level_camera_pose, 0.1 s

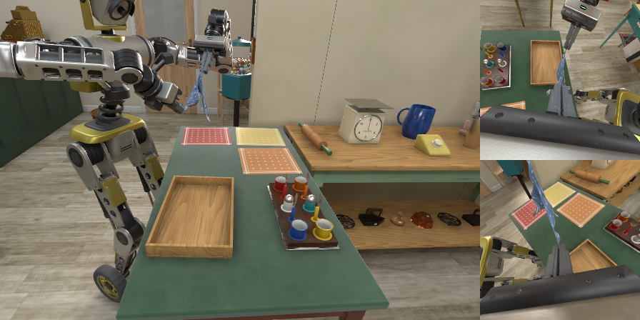R -175 233 761, 35 65 68, 89 0 -46, 2. L -116 145 937, -18 74 -64, -96 0 26, 2. Base. Camera 543, 2 46 89, 100 -4 0
R456558440535565568589500454002 L471536484482574436404500526002 B500500500

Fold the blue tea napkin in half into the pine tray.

R456558440535565568589500454000 L471536484482574436404499526000
